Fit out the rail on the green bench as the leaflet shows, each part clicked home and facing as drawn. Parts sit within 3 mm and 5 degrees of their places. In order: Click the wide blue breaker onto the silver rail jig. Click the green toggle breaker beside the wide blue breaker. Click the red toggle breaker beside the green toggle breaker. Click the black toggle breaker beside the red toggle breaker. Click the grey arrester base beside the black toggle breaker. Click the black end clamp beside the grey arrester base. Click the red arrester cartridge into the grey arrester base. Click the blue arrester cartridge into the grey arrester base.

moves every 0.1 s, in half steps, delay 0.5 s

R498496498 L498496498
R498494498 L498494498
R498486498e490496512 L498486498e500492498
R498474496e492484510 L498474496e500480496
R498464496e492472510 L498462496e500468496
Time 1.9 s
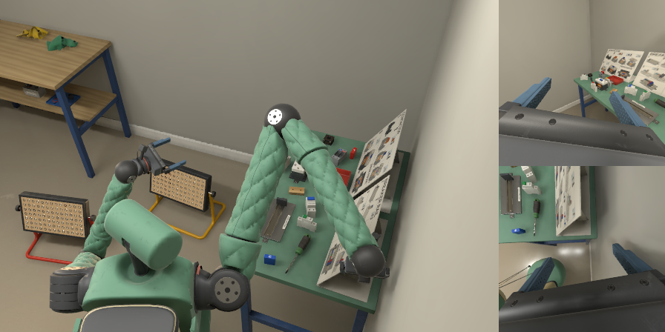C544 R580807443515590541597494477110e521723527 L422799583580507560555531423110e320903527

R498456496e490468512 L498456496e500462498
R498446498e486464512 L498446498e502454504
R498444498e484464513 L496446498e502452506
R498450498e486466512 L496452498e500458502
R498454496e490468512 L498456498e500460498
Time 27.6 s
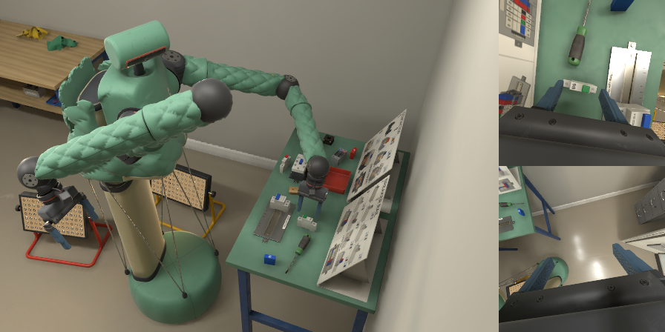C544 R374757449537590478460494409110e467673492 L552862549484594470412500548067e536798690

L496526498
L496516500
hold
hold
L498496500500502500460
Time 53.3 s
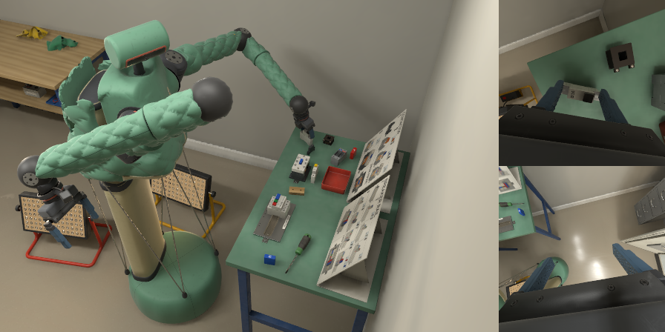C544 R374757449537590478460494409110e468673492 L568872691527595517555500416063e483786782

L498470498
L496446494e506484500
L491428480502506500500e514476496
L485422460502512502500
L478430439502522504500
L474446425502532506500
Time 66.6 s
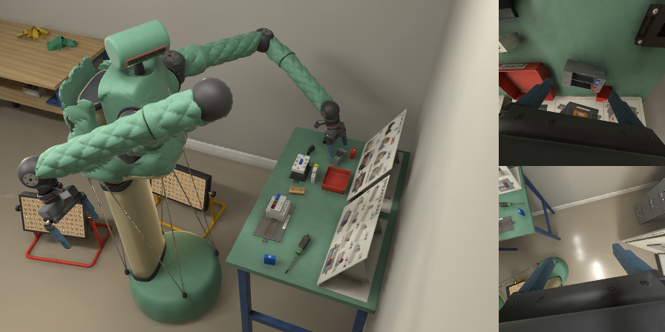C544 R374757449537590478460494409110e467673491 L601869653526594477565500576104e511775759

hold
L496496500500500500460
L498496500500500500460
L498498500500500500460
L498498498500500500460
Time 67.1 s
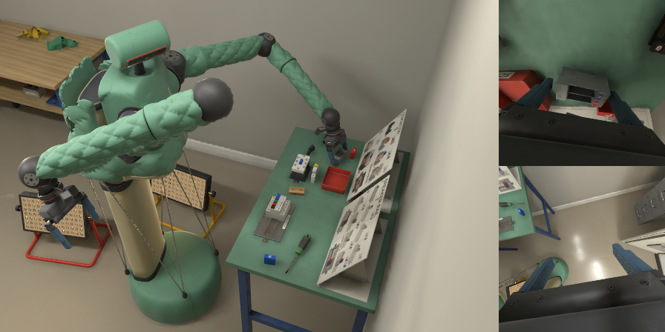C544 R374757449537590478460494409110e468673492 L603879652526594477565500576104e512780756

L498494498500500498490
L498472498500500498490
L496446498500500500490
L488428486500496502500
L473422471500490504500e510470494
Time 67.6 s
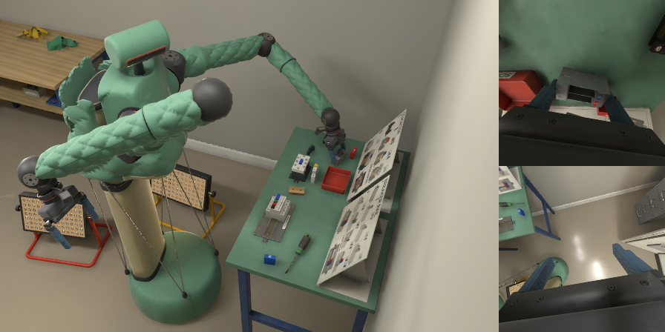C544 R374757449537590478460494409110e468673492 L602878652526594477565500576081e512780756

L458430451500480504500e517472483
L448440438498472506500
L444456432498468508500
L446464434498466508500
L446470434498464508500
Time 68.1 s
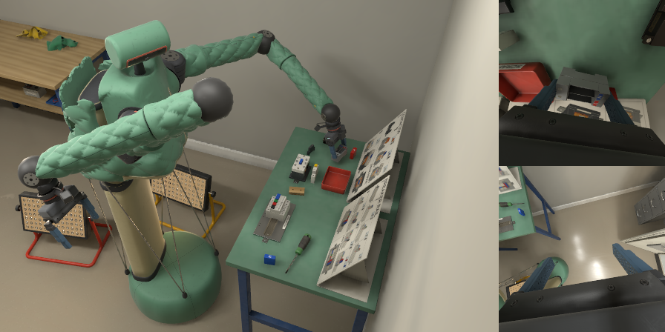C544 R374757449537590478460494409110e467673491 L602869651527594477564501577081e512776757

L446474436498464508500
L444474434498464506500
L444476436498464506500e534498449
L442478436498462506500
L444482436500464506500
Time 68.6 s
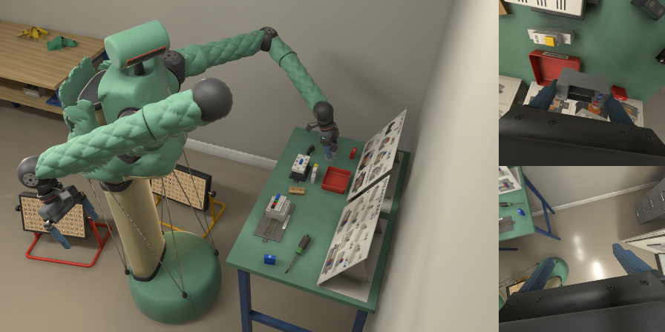C544 R374757449537590478460494409110e468673492 L589856636526595483542504591081e516771753

L444484434500464504500
L444486434500464504500
L442486436502462504500
L442486436502462504500
L442488436502464502500
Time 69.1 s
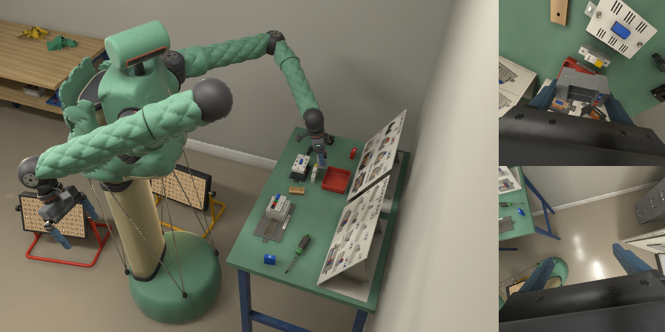C544 R374757449537590478460494409110e467673492 L573849617525597492505507600081e525771739

L442490436502464502500
L442492436504464502500
L442494436504464502500e527510407
L442496436504464500500
L442496436506464498500
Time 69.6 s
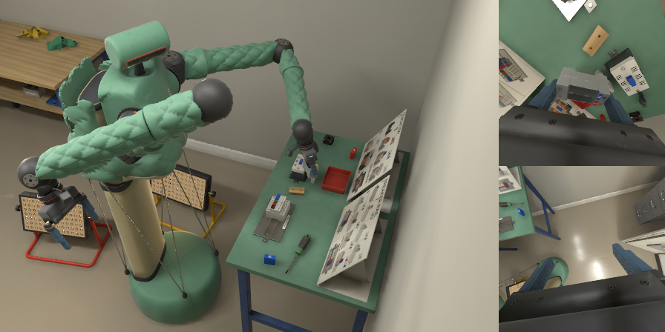C544 R374757449537590478460494409110e467673492 L558846599522597501471505596081e533773720

L442498438506464498500
L442502438506462498500
L440506436506462498500
L442508438508466498500e507502396
L440516438508466496500e504486390
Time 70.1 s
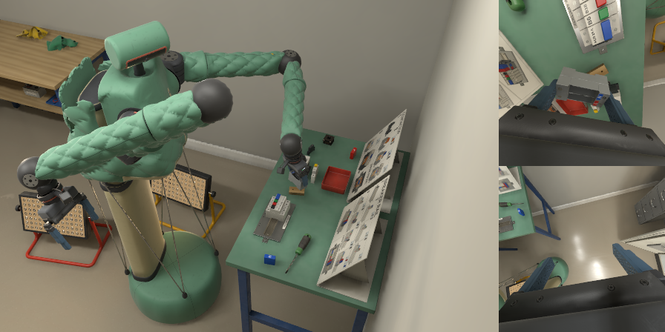C544 R374757449537590478460494409110e467673492 L542846581520597513441502581081e540776697

L440524436506466494500e500478384
L442546442506472494500e497486396
L455560455504478496500e491514418
L473574481502488498500
L492578504
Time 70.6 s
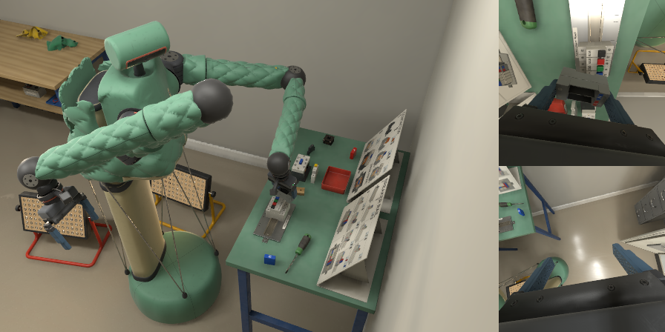C544 R374757449537590478460494409110e468673492 L527848564515596525418498557081e541777670

L503568516498498500500
L502548514
L500522506
hold
hold
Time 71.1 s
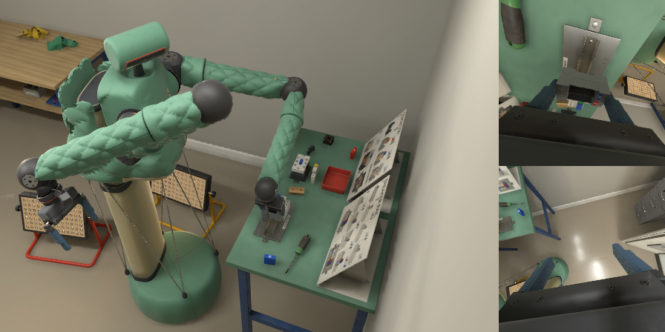C544 R374757448537590478460494409110e468673493 L516864553513594532408500539081e539782654

hold
hold
hold
L500496506
L500496506
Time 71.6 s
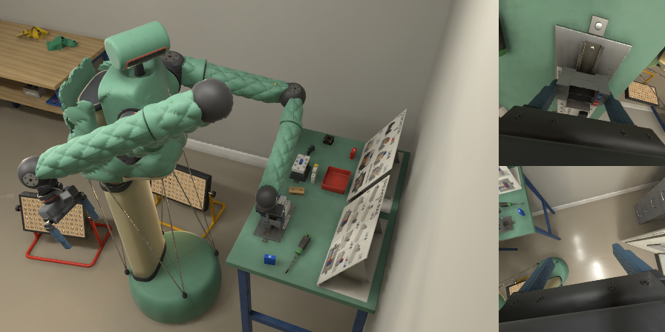C544 R374757449537590478460494409110e468673492 L516873554513594532408500538081e539786654

hold
hold
L498502504
L498508508502500498500
L500510508
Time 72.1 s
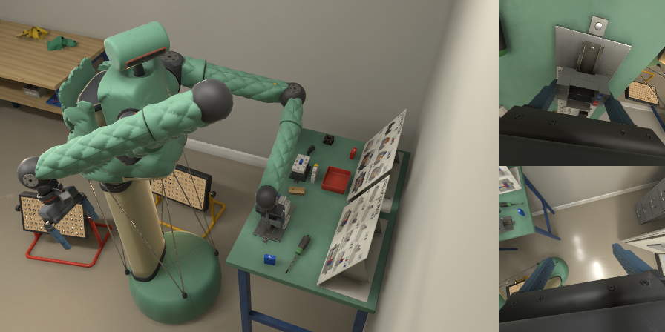C544 R374757449537590478460494409110e468673492 L517873555513594532408500538081e539785655

L500510504
L498516504
L498522502
L498532502
L498540504
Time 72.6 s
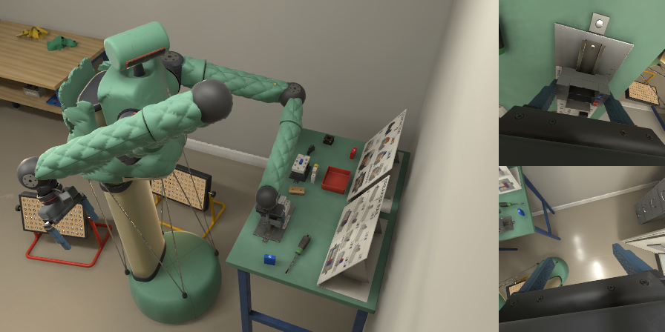C544 R374757449537590478460494409110e468673492 L517874555514594532408500538081e539786655

L498540502
hold
L498528502
L498516504
L498506504
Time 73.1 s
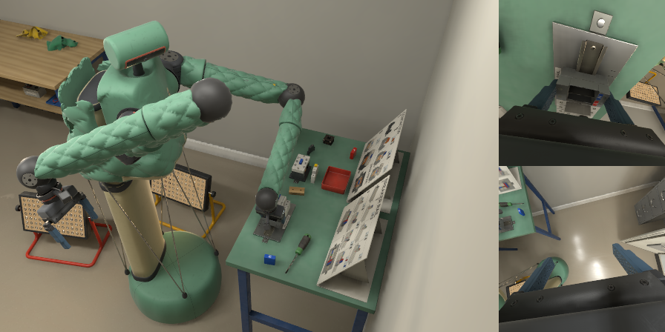C544 R373757449537590478460494409110e468673492 L517876556514593533408500538081e539787654

L498496502
hold
hold
L498494502
hold
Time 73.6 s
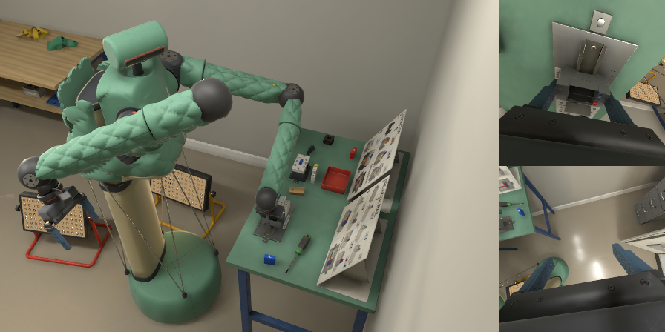C544 R374757449537590478460494409110e469674492 L517876556514593533408500538081e539787654

hold
hold
hold
L498496502
L498498502498500500516
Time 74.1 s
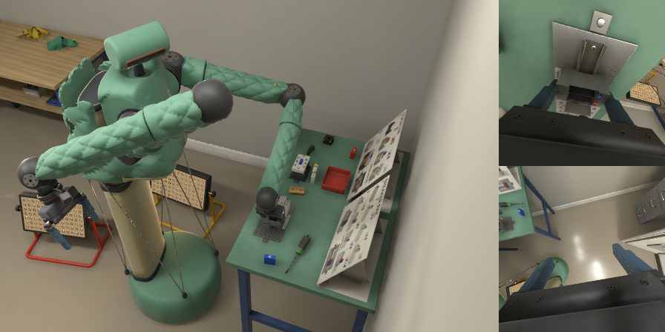C544 R374757449537590478460494409110e468673492 L517876556514593533408500538081e539787655

hold
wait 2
L498496502
L496474498500500500500
L496448496
L500424506
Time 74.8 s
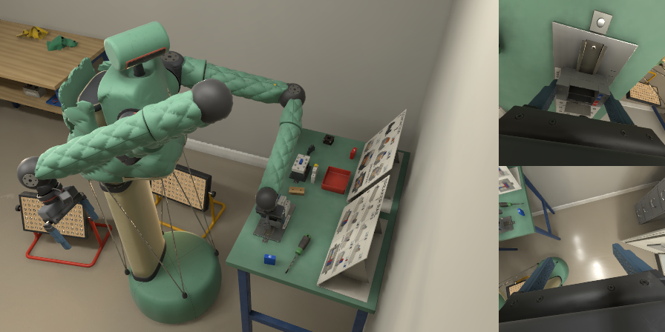C544 R374757449537590478460494409110e468673492 L517876556514593533408501538097e539787655

L507416522498496498460
L518424547492490494460
L528438573488482490460
L535458585482478491472
L537470583480474489500
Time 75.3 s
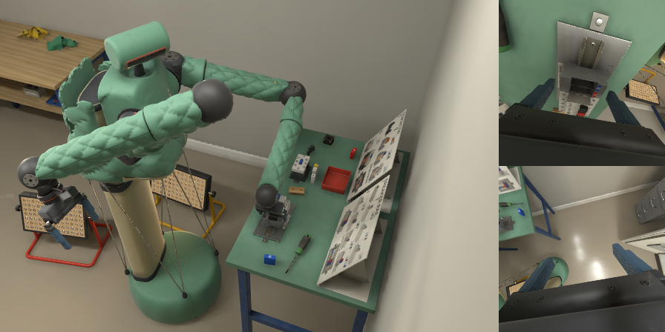C544 R374757449537590478460494409110e468673492 L517866556514594532408501538097e540781656

L535480581480472489500
L532486577478474491500
L535490581478474491500
L535492583480472491500
L537496587478470493500
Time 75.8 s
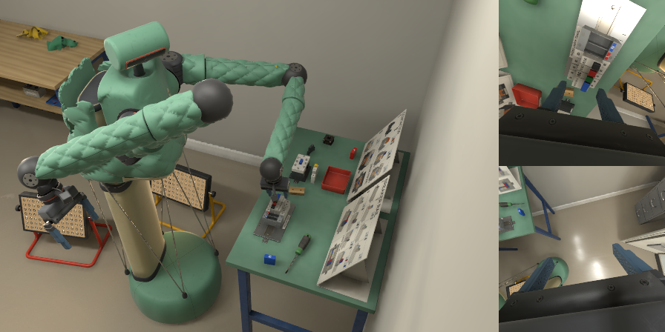C544 R374757449537590478460494409110e468673492 L525852573517596522403512522048e542773681

L537498587478472495500
L539500591478472495500e452510616
L539502589480470497500e449506608
L537504587480470499500
L539506591480470499500
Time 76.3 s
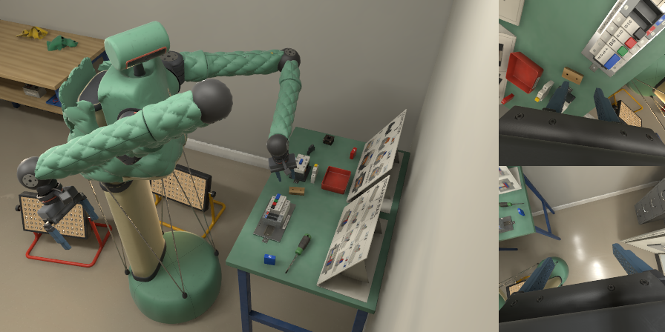C544 R374757449537590478460494409110e467673492 L535850594521598507403521493048e535775714

L539508593480470499500
L541510597480468501500e433506590
L541512597480468503500e433504582
L541514593482470503500e436504572
L541518593482470503500e436506566
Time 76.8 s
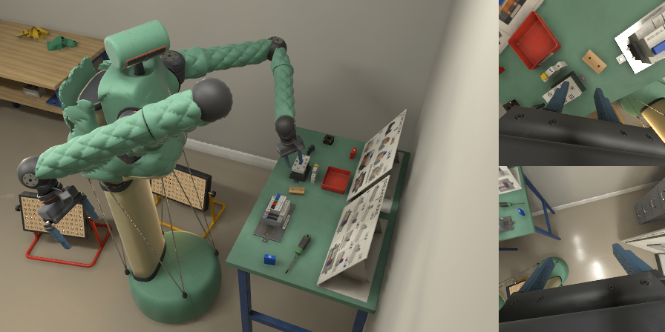C544 R374757449537590478460494409110e467673491 L546851618523597494409519463048e521777745

L539520591482472505500e440502558
L541524591486476504500
L541528589488480502500
L537536581494488500500
L532538569498494500500
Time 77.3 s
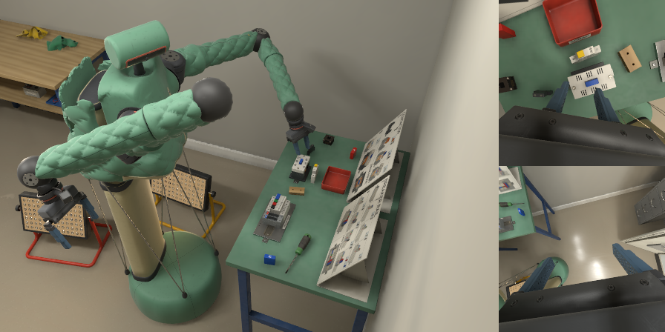C544 R374757449537590478460494409110e468673492 L557855640524596485422510438048e506778764

L523538545
L515534528
L506518508
L500504500
hold
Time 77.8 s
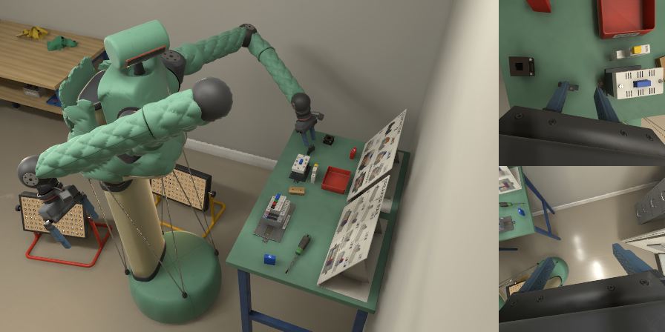C544 R374757450537590478460494409110e468673492 L569864665524595479434500425048e489779779

hold
hold
hold
L498496496
L496496494
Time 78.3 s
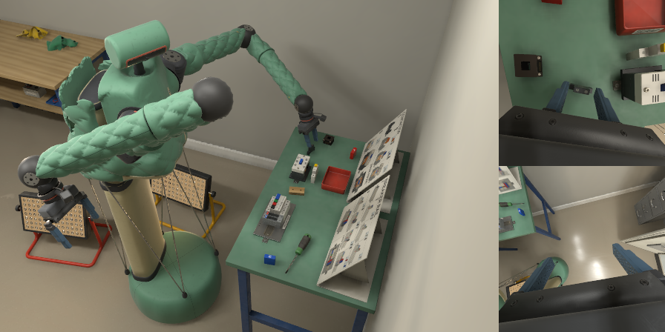C544 R374757449537590478460494409110e468673492 L571870668524595479434500425048e488780779

hold
hold
hold
L502520496e516506487
L504542494
L504542492
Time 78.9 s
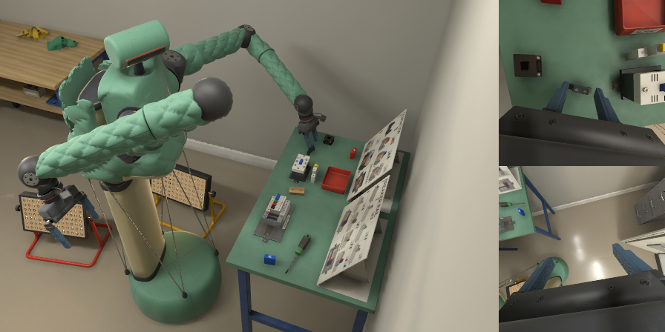C544 R374757449537590478460494409110e468673492 L571869668524595479434500425048e489781779

L502528494
L500512498
hold
hold
L498496498498500500460
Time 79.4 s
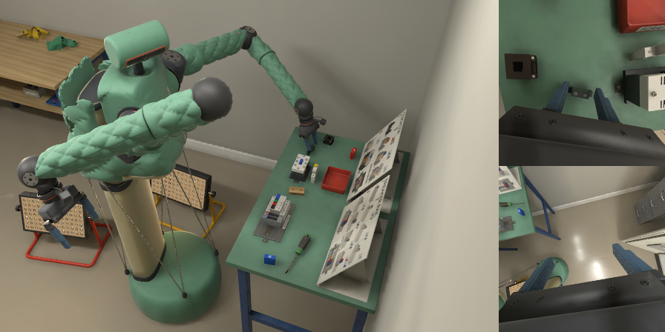C544 R374757449537590478460494409110e468673492 L572876667524595479434500425048e491783777

L498496498498500500460
L498498500500500500460
L498498500502500498463
L498494498
L498472498500500500500
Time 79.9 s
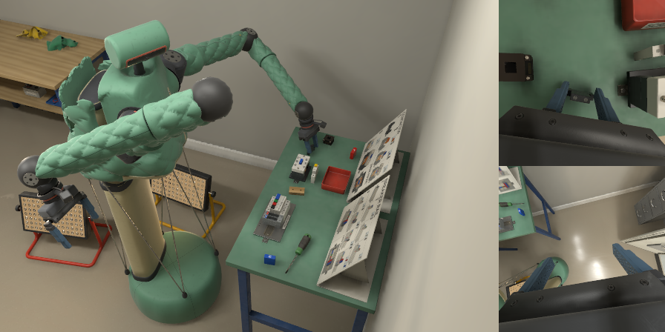C544 R374757449537590478460494409110e468673492 L572878667524595479434500425048e491784777

L498446496
L489428480500504500500
L479422459502508500500e520478489
L468430435504516500500e535482475
L459442413504524502500e547492462
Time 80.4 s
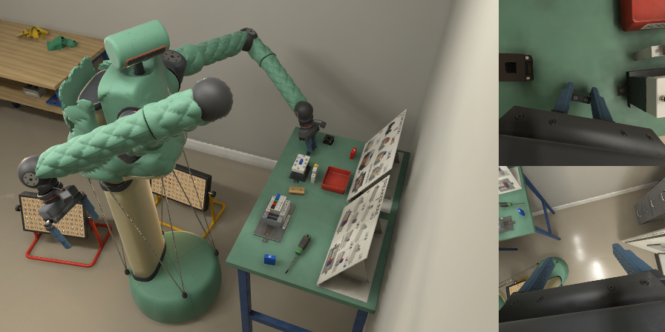C544 R374757449537590478460494409110e468673492 L572876666524595479434500425032e491783777

L455458403504528502500e553502454
L453464399506530502500e558502448
L451470402506532500500e560502442
L451474404504532500500e560500438
L451478402502532502500e560504434
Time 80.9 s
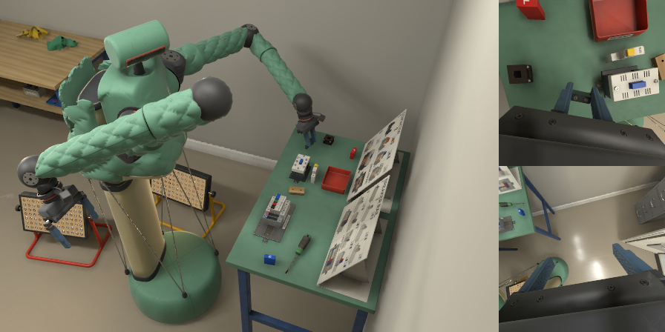C544 R374757449537590478460494409110e468673492 L566859654522595478426501432032e495778774

L451480400502530502500e562506426
L449482398502532502500e562506422
L451484400500532502500e557506420
L449488400500532502500
L449490400500532502500
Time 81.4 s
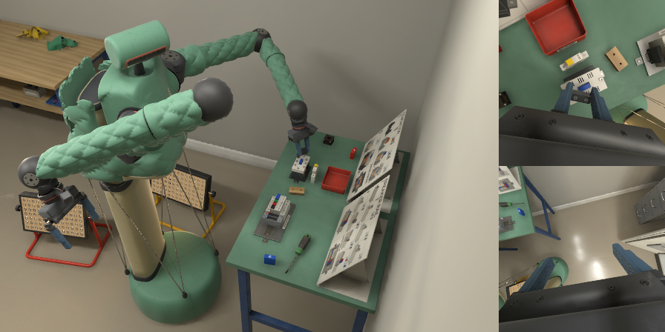C544 R374757449537590478460494409110e468673492 L553852628514596477410503457032e509778760

L451492400498530502500
L449494398498530502500e547512406
L449498402498530502500e543510405
L449500400496532502500e539514403
L451504402494532502500e531522405
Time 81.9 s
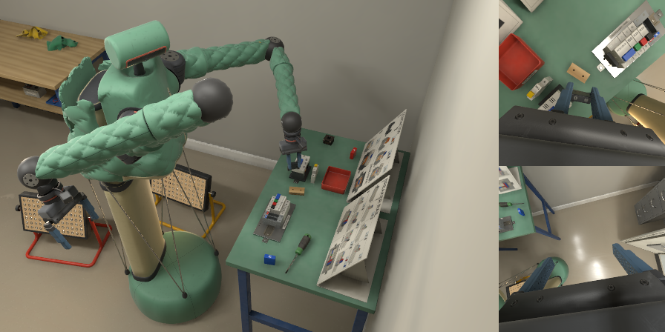C544 R374757449537590478460494409110e468673492 L541849603507597475402502482032e521779743

L451508404494530500500e527522403
L451514402494530500500
L451522406494528502500
L453532409494524502500
L457546417496518500500
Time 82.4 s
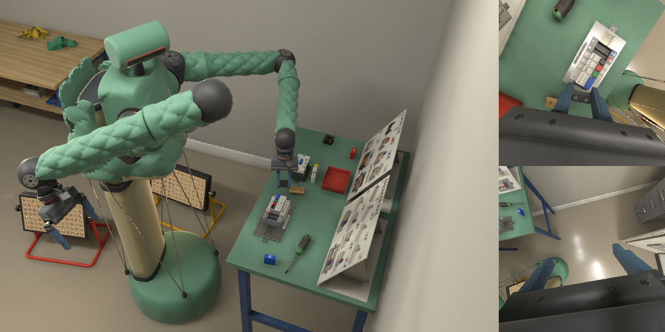C544 R374757449537590478460494409110e468673492 L528849576497596473401500511032e533782718

L468564443498510500500
L483574471498504500500e493544460
L496566496
L500546508
L500526510
